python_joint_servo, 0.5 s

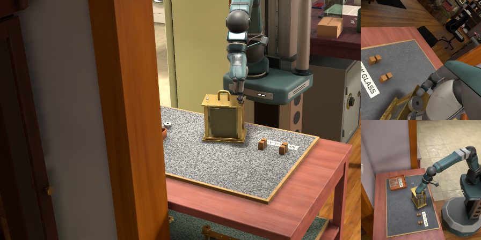R joints -27 20 83 46 2, 585 287 160, -10 -3 -99, 90 43 -10, 19, tips 11 23 124, 16 69 125, 7 44 67. Torso joints 479. Base. Camera 2008 1217 897, -69 -58 -43, -62 78 -5
arm.servo_j([-0.473, 0.348, 1.441, 0.808, 0.032])
arm.gripper.move(0.019)
arm.move_thumb(0.011, 0.023, 0.124)
arm.move_index(0.016, 0.069, 0.125)
arm.move_middle(0.007, 0.044, 0.067)
torso.move(0.479)
base.move(0.000, 0.000, 0.000)

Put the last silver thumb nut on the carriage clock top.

arm.servo_j([-0.471, 0.339, 1.391, 0.867, 0.034])
arm.gripper.move(0.022)
arm.move_thumb(0.015, 0.021, 0.124)
arm.move_index(0.016, 0.072, 0.125)
arm.move_middle(0.006, 0.044, 0.074)
